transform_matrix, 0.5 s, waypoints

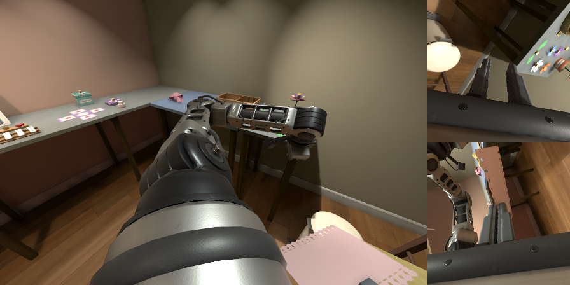R 266 92 207, -10 95 -30, 5 -30 -95, 1. L 409 443 165, 38 50 -78, 23 76 60, 24. Base. Head 79 33. Camera 57 87 471, 16 82 -55, 98 -19 0
right matrix: 0.993 0.049 -0.103 0.266 0.113 -0.296 0.949 0.092 0.015 -0.954 -0.299 0.207; gripper: 0.001
left matrix: -0.895 0.234 0.380 0.409 0.412 0.761 0.501 0.443 -0.172 0.604 -0.778 0.165; gripper: 0.024
base: 0.000 0.000 0.000
head: 1.377 0.581

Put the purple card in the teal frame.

right matrix: 0.993 0.050 -0.103 0.267 0.113 -0.296 0.948 0.090 0.017 -0.954 -0.300 0.207; gripper: 0.000
left matrix: -0.891 0.241 0.384 0.410 0.420 0.759 0.497 0.442 -0.172 0.604 -0.778 0.165
base: 0.000 0.000 0.052
